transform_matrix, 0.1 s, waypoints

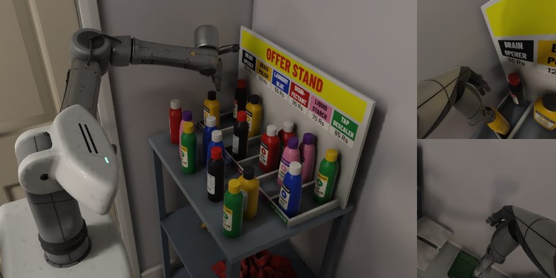R 488 -464 436, 0 0 -100, 100 0 0, 104, tips 9 -10 133, 25 112 135, 7 113 135, -11 113 131. L 654 649 197, 16 -5 -99, -36 -93 -1, 47, tips 13 -19 134, 25 -82 136, 7 -82 135, -10 -43 70. Base. Camera 68 -439 826, 37 73 -58, 89 -45 0
right matrix: 0.000 1.000 -0.002 0.488 1.000 0.000 0.000 -0.464 0.000 -0.002 -1.000 0.436; gripper: 0.104; thumb: 0.009 -0.010 0.133; index: 0.025 0.112 0.135; middle: 0.007 0.113 0.135; ring: -0.011 0.113 0.131
left matrix: 0.919 -0.361 0.155 0.654 -0.358 -0.932 -0.050 0.649 0.163 -0.010 -0.987 0.197; gripper: 0.047; thumb: 0.013 -0.019 0.134; index: 0.025 -0.082 0.136; middle: 0.007 -0.082 0.135; ring: -0.010 -0.043 0.070
base: 0.000 0.000 0.000

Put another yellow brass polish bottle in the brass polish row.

right matrix: 0.000 1.000 -0.001 0.489 1.000 0.000 0.001 -0.465 0.001 -0.001 -1.000 0.435
left matrix: 0.899 -0.439 0.005 0.629 -0.439 -0.899 -0.006 0.649 0.007 0.003 -1.000 0.191; thumb: 0.014 -0.018 0.134; index: 0.025 -0.082 0.135; ring: -0.011 -0.043 0.071
